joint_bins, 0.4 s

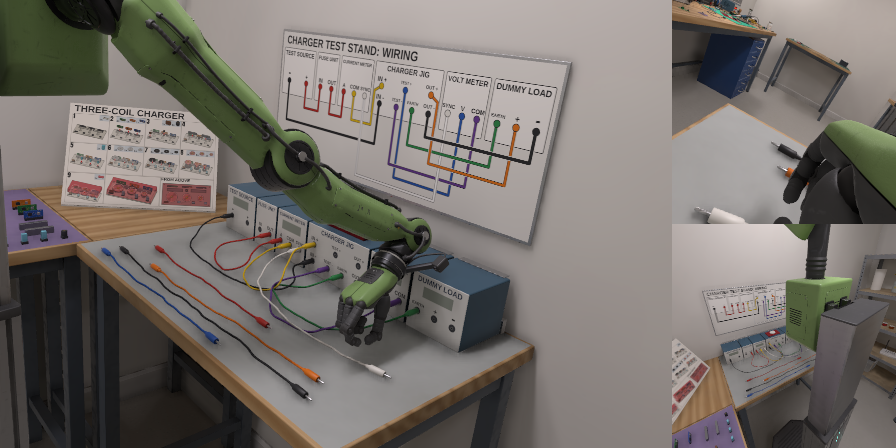R joints 36 25 26 -112 164, 350 -458 35, -23 -13 -96, -97 12 22, 6, tips 17 32 107, 18 62 108, 6 43 74, -10 40 66. Torso joints 871. Base. Camera -399 -944 536, 76 58 -31, 63 -77 11

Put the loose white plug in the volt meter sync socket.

104 128 166 134 129 16 128 128 128 128 128 128 128 128 128 128 128 128 128 128 128 128
